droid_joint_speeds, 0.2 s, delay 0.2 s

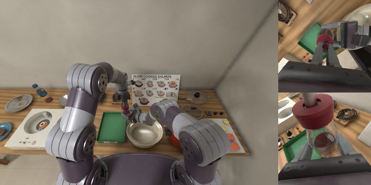R joints -22 23 82 58 139 48 14, 462 94 150, 49 72 -49, 82 -57 -3, 69. L joints -13 25 21 91 0 44 138, 468 99 276, 0 0 -100, -82 -57 0, 16. Torso joints 877. Base. Head 0 49. Camera 22 0 891, 66 0 -75, 0 -100 0

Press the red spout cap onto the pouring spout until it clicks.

[0.00, -0.01, 0.00, 0.01, -0.01, 0.00, 0.01, 0.38, 0.00, 0.00, 0.00, -0.01, 0.00, 0.00, 0.00, 0.90, 0.000, 0.000, 0.000, 0.00, 0.00, 0.00]
